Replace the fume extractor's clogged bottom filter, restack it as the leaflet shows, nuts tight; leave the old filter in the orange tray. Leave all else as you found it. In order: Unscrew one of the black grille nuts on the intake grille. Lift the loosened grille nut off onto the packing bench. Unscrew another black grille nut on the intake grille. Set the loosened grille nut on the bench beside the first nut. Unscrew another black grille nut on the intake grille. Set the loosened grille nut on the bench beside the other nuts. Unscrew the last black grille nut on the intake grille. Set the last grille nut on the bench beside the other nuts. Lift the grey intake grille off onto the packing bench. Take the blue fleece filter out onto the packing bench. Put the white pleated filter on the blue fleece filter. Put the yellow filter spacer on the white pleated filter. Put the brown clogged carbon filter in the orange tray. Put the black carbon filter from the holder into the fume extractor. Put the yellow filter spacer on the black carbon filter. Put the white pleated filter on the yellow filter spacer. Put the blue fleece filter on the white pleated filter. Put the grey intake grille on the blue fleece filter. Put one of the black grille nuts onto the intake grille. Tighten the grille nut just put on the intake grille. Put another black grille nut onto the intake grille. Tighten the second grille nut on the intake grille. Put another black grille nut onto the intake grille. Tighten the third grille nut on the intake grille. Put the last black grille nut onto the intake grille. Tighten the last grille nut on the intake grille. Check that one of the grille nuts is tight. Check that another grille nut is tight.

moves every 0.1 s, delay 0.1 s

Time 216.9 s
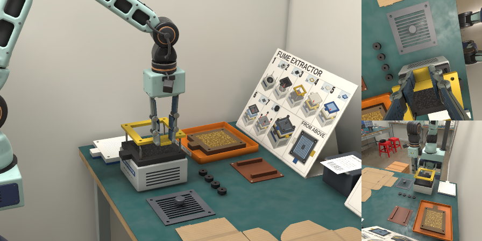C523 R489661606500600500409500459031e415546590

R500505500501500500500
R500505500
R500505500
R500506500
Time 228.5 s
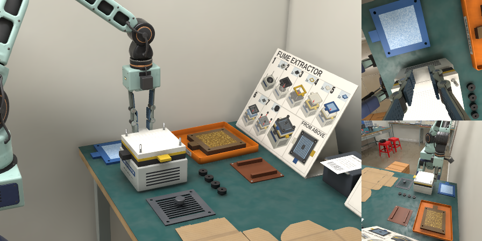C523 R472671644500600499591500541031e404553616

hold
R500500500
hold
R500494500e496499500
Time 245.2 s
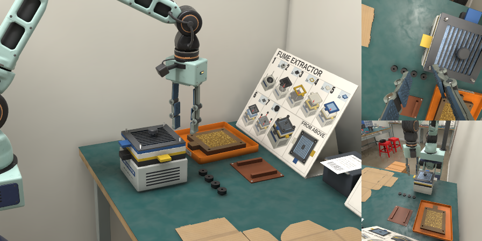C523 R506656613499600500414499551046e426553597

R545526479500465499500
R537535482500465499500e535529493
R526545488500465498500e529527495
R514550494500468498500e521522496
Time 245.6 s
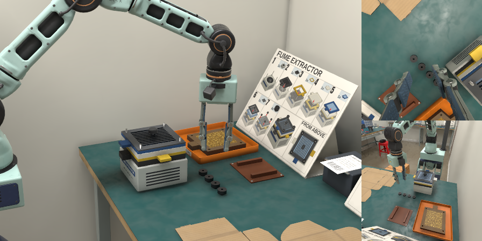C523 R525667603498600500400498500046e444566594

R505548497500474499500
R501541500500482499500
R500526501
R499513501500498499500
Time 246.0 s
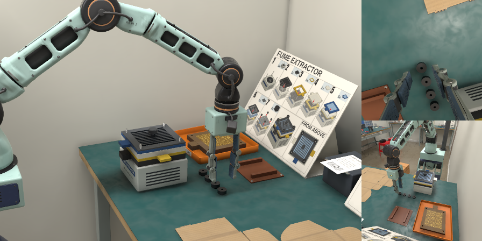C523 R529687601499600500408499462046e452575592

R500504501
hold
hold
R500507500
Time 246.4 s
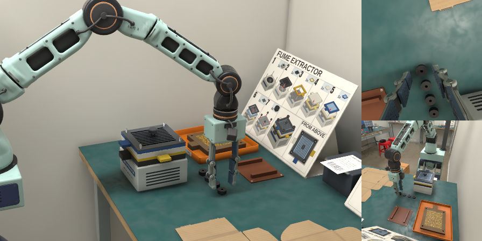C523 R529691601500600500408500460046e453577592

R500513500
R500514500
R500509499
R500504499
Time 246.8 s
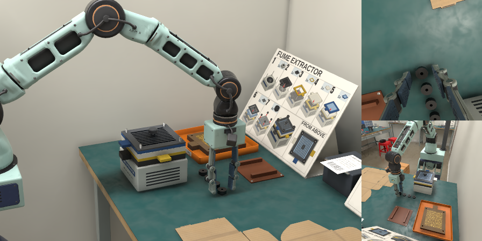C523 R529695602500600500408500460046e454579593

hold
hold
R500500501500500500470
hold
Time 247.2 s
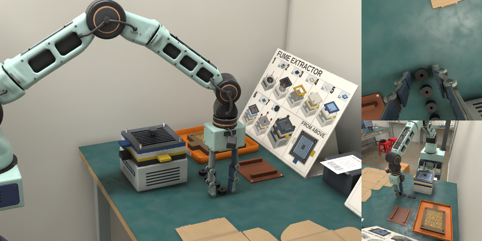C523 R529696601500600500408500460046e455579592

hold
hold
hold
hold
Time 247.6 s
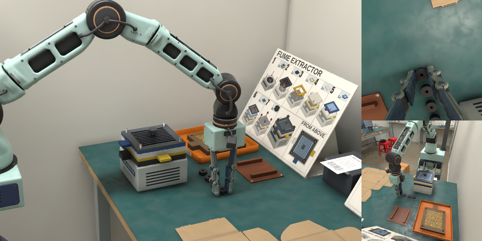C523 R529696602500600500408500460025e455579593

hold
hold
R500496499
R500490500500499500500
R499475500500493500500
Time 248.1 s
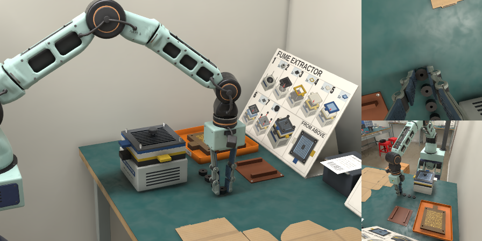C523 R529695601500600500408500460025e455579592

R495460500500485500500
R486451501500479500500
R475452502500476501500
R464457503500474501500
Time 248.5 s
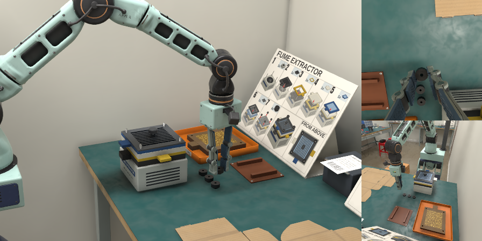C523 R525678602501600500421501439025e448569589

R455465503500474501500e461463492
R449472504500474501500
R447476504499474501500
R447477504499474501500
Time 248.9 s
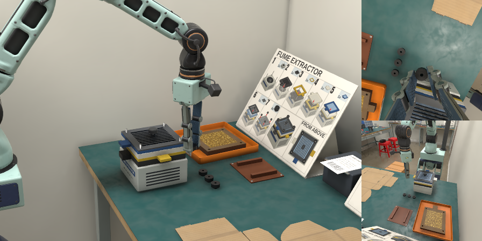C523 R505663604501600500451501413025e431553585

R447478505500474502500
R446482505500474502500
R450490504500477501500
R463505504500483501500
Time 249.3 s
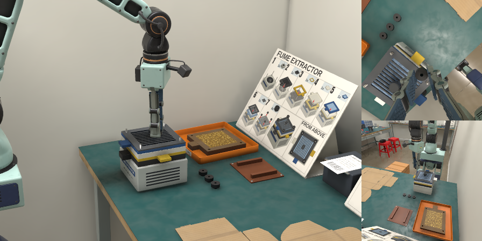C523 R482654605501600500488500401025e411542579

R479518503500489502500
R491519501500494502500
R497512500
hold
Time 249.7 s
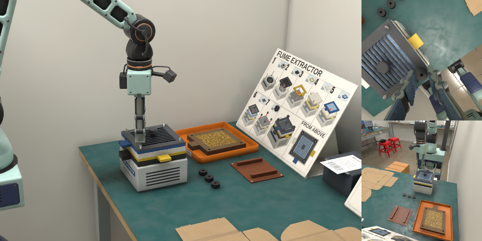C523 R473660606499600500503500400025e406540578

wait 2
R500500500
R501501500
R501503500
R500504500
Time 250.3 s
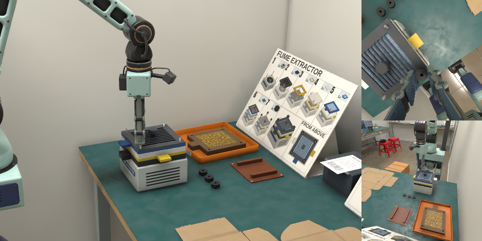C523 R473660606500600500503500400025e407540578

R500505500
R500505500
R500505500
R500503500
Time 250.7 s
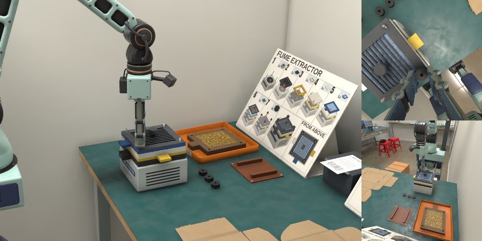C523 R473663606499600500503500400025e408541578

hold
hold
R500502500500523499500
R500502500500546500500
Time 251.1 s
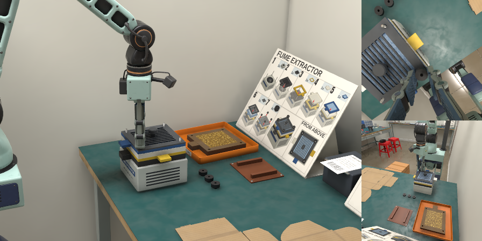C523 R473663606500600500499500400025e408541578

R501502500500555500500
R501501500500556500500
R500501500500556500500
R500501500500556500500
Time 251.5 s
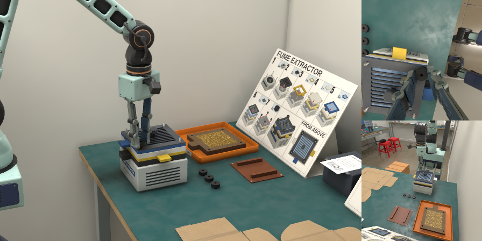C523 R473663607500600500426500433025e408541580

R500501500500556500500
R500501500500555501500
R500501499500555501500
R500501499500554500500
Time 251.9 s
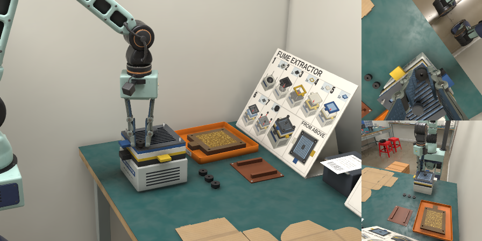C523 R473663607500600500401500510025e407541582

R500501500500555500500e497501508
R500501500500555501500
R499501500500554501500
R499501500501556500500
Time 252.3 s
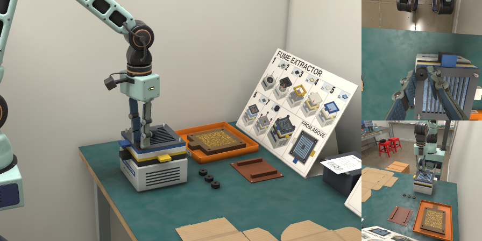C523 R474663606500600500441500581025e406541584

R499501500501555500500
R499501500501555501500
R499501500501555501500
R499501501501555501500
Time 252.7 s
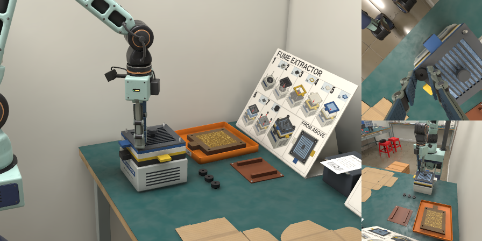C523 R474663606500600500521500598025e405541586

R499501501501555500500
R499501501501556500500
R499501501501556500500
R499501501501554500500e497502510
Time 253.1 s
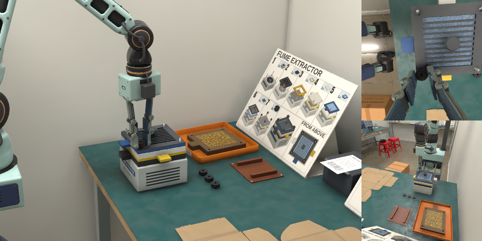C523 R473663606500600500587500549025e404542589

R500501502501554500500
R500501502500555500500
R500501502500554500500
R500501502501555500500
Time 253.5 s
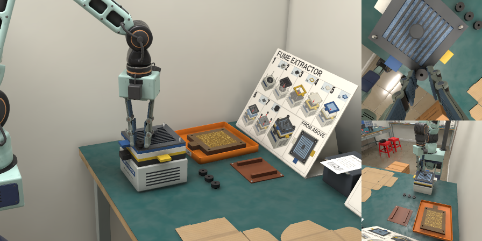C523 R473663606500600500595500469025e403542593

R500501502501556500500
R500501502500551500500
R501501502500531500500
R501501502501511500500
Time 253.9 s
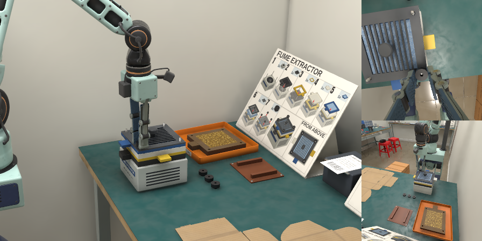C523 R473663606500600500547499412025e401543597

hold
hold
R500500500500500500500
hold
hold
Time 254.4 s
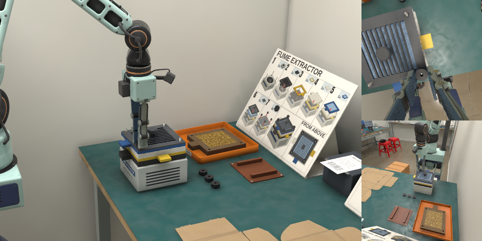C523 R473663606500600500542499409025e401543598

hold
R501501501500476500510
R501501501500452500500
R501501501500444500500
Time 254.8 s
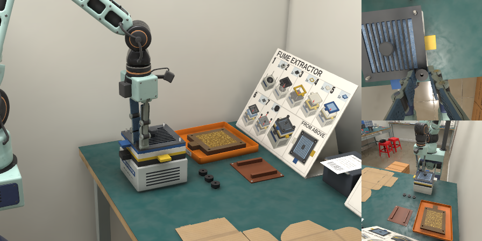C523 R473664606500600500563500423031e401543597

R500500500500445500500
R500499500500445500500
R500499500500446500500
R500500500500445500500
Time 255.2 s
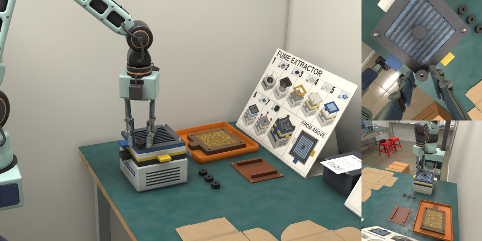C523 R473663606500600500600500495035e403542592

R500500500501445500500
R500500500500445500500
R500500500500445500500
R500500500500445500500
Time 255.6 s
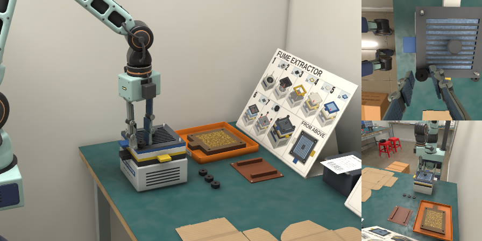C523 R473663606500600500570500571035e404542588

R500500500500445500500
R500500500500446500500
R500500500500445500500
R500500500500445500500
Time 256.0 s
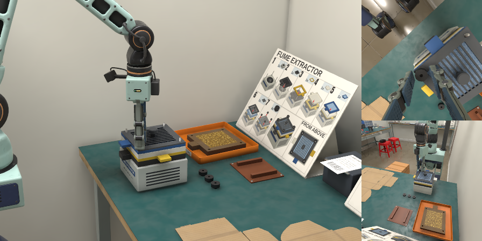C523 R473663607500600500494500600035e406541586

R500500500500445500500
R500500500500445500500
R500500500500446500500
R500500499500445500500
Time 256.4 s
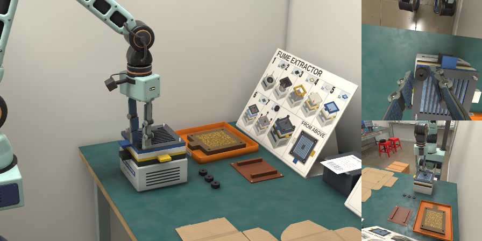C523 R473663607500600500421500562035e406541583

R500500500500446500500
R500500500500445500500
R500500500500445500500
R500500500500446500500
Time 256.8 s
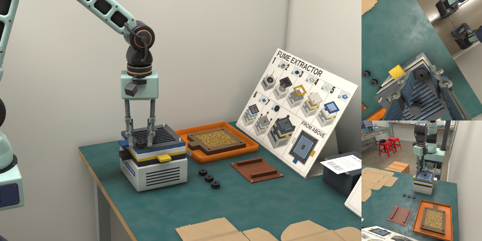C523 R473663606500600500401500483035e407541581

R500500500501446500500
R500500499501445500500
R500500499500446499500
R500500500500446499500e499500500
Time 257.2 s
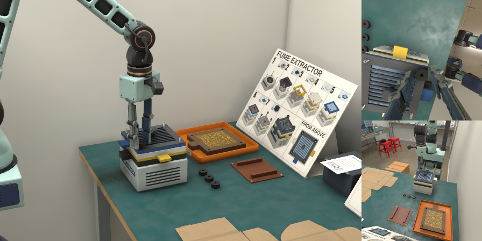C523 R473663606500600500446500416035e408541579

R500500500500452500484
R500500501500491500500
R500500500500533500500
R500500500500552500500
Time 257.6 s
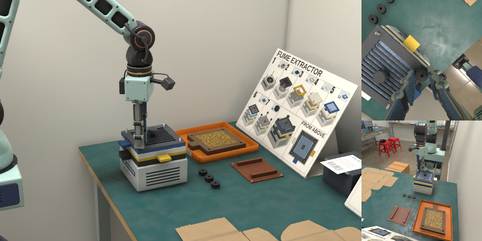C523 R473663606500600500479500402025e408541579

R500500501500555500500
R500500501500556500493
R500500501500555500504
R500500501500554500500
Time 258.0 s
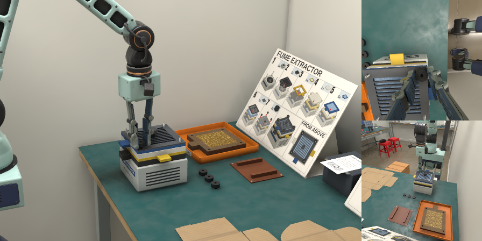C523 R473663606500600500413500450025e407541581

R500500501500555500500
R500500501501556500500
R500500501501554500500
R500500501500554501500
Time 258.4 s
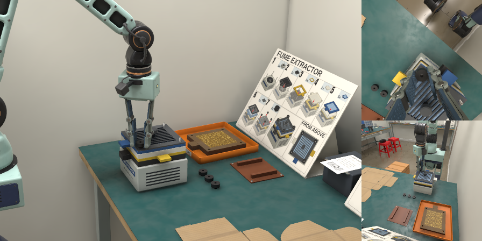C523 R473664606500600500405500531025e407541582

R500500501500556501500
R500500501501555500500
R501500501501555500500
R501500501501555500500
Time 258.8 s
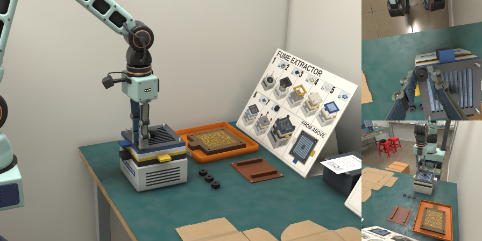C523 R473664606500600500460500592025e406541584

R501500501501554500500
R501499501501556500500e497501508
R501499501500555500500
R501499501500555500500
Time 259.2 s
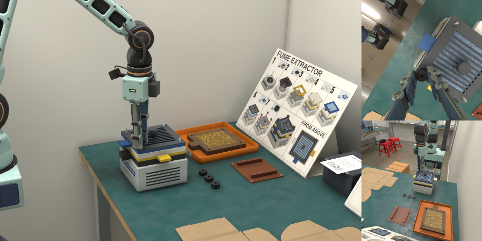C523 R473664606500600500540500592025e405541587

R501499501500556500500
R501499501500555500500
R500499501500555500500
R500499501500554500500
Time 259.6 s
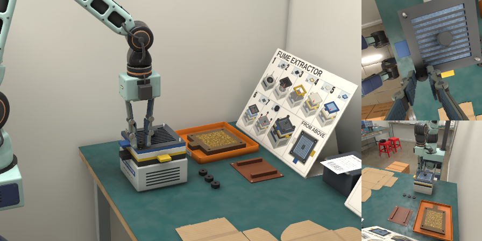C523 R473664606500600500595500531025e404542590

R500499501500556500500
R500499501500556500500
R500499501500555500500
R500499501501554500500e496503513
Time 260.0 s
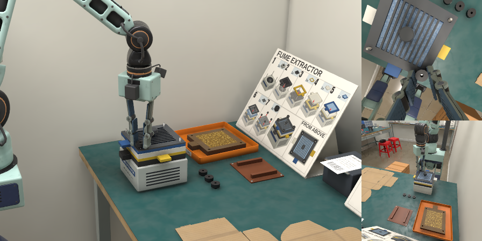C523 R473664606500600500586500449025e403542593

R500499501501550500500
R500499501500532500500
hold
hold
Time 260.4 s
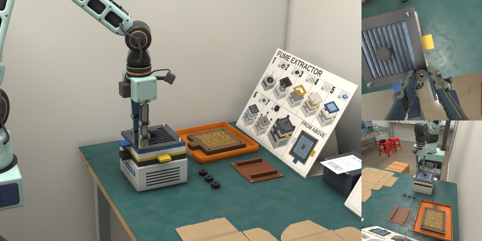C523 R473664606500600500543500410025e401543598

R500499501500500500500
hold
hold
R500499501500476500510
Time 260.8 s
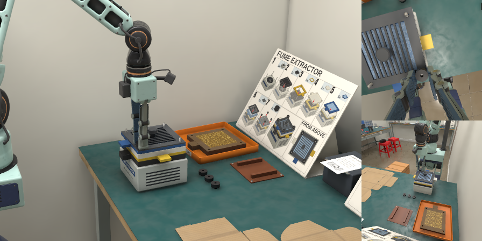C523 R473664606500600500543500410025e401543598

R500499501500453500500
R500499501500444500500
R500500500500444500500
R500500499500444500500
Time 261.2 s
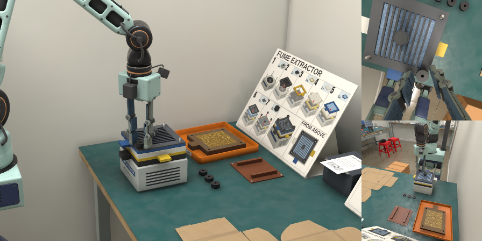C523 R473663607500600500589500455035e402543594

R500500499500445500500
R500500500500446500500
R500500500500446499500
R500500500500446499500
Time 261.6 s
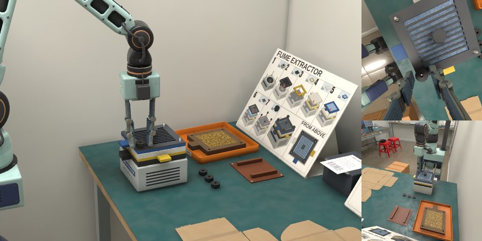C523 R473664607500600500593500536035e404542590

R500500500500445500500
R500500500500446500500
R500500499500445500500
R499500499500446500500
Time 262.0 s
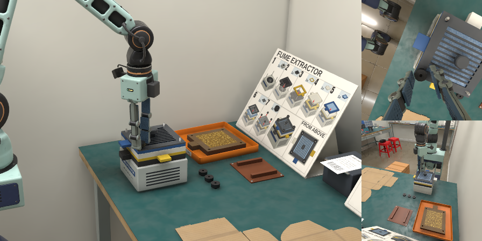C523 R473664607500600500535500594035e405541587

R500500500500444500500
R500500500500445500500
R500500500500446500500
R500500500500445500500
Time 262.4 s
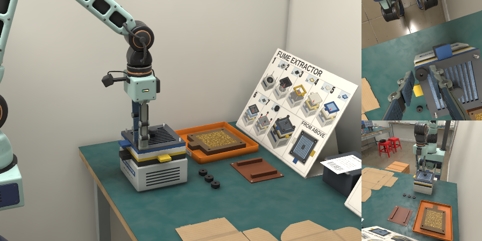C523 R473663606500600500454500589035e406541584

R500500500500445500500
R500500500500445499500
R500500500500445499500
R500500500500446500500
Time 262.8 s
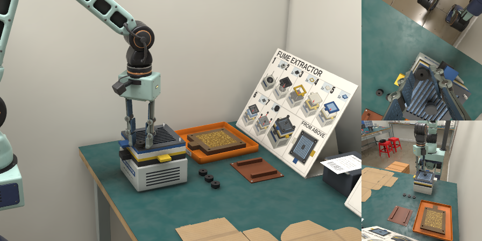C523 R473663606500600500403500524035e407541582

R500500500500446500500
R500500500500445500500
R500500500500446500500
R500500499500445499500
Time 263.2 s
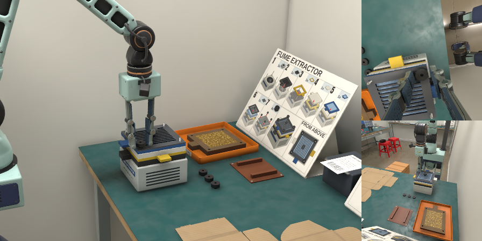C523 R473663607500600500416500445035e408541580

R500500499500444499500
R500500500500444500500
R500501500500453500484
R500501500500492500500
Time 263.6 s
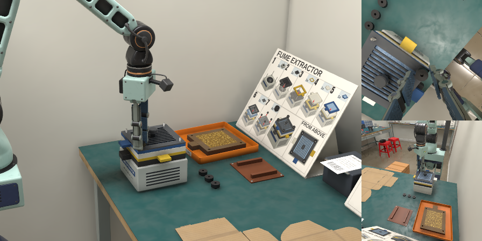C523 R473664607500600500484500401035e409541578

R500500500500533500500e497500506
R500499500500552500500
R500499501500554500500
R500499501500555500500
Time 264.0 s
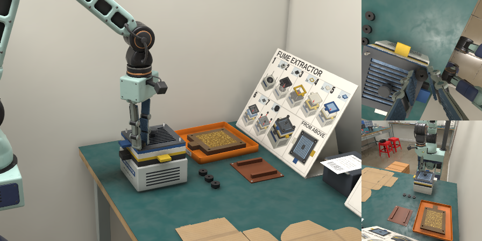C523 R473664606500600500441500419024e408541580

R500499501500555500500
R500499501500555500500
R500499501500555500500
R500499501500555500500
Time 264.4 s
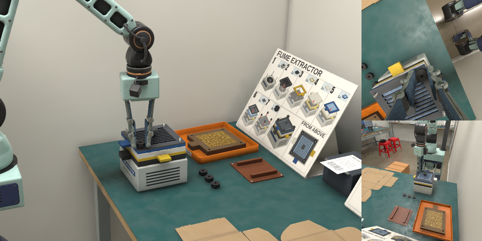C523 R473664606500600500401500489024e407541581

R500499501501555500500
R500499501501555500500
R500499501501555501500
R500499501500555501500
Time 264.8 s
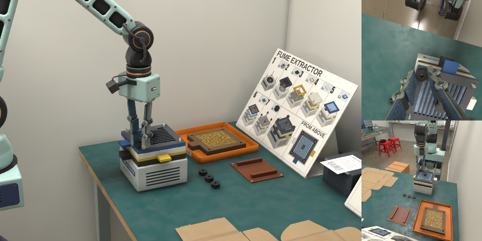C523 R473664606500600500426500567024e406541583

R500499501500554500500
R500499501500555500500
R500499501500555500500e497501508
R500499501501555500500
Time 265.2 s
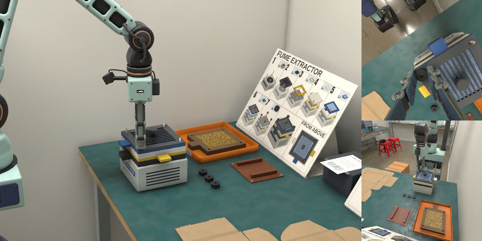C523 R473664606500600500500500600024e406541585

R500499501500555500500
R500499501500555500500
R500499501500555500500
R500499501501556500500
